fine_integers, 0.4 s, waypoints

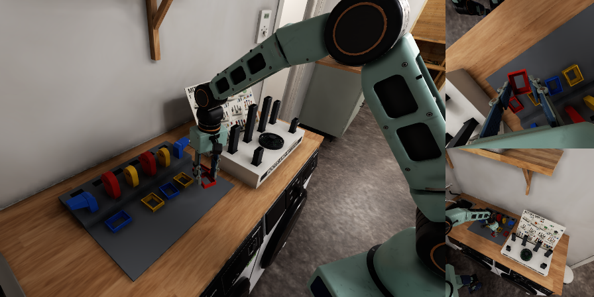R 480 297 96, 0 0 -100, -29 96 0, 45. Base. Camera -52 450 604, 76 -29 -58, -29 -95 9
48009,29666,9561,-4590,31036,45,4504,0,0,0

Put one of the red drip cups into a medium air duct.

52838,24714,16677,2202,31341,-4,4192,-6,-5,0
